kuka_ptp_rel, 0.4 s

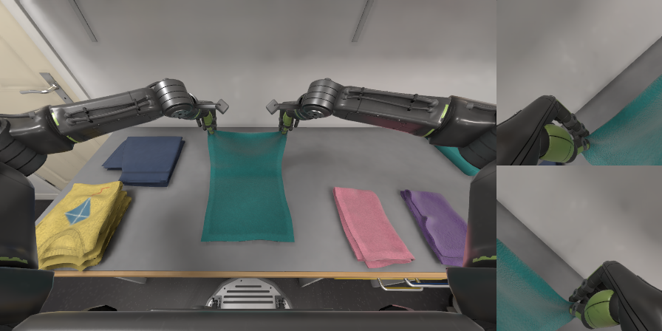R joints 101 40 -99 102 57 -61 65, 581 -124 1000, 16 3 -99, 98 15 16, 0, tips 15 39 125, 22 51 126, 3 49 125, -12 47 122, -28 49 109. L joints 96 41 -91 103 55 -65 62, 582 126 1002, 16 -3 -99, -98 15 -17, 0, tips 15 -38 125, 22 -52 126, 7 -53 126, -13 -47 122, -28 -49 109. Torso joints 389. Base. Head 0 49. Camera 101 0 1355, 66 0 -75, 0 -100 0

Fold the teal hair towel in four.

R: PTP_REL {A1 0.01, A2 0.38, A3 0.07, A4 0.83, A5 -0.41, A6 -0.24, A7 0.44}
L: PTP_REL {A1 0.09, A2 0.18, A3 0.11, A4 0.65, A5 -0.04, A6 -0.40, A7 0.33}
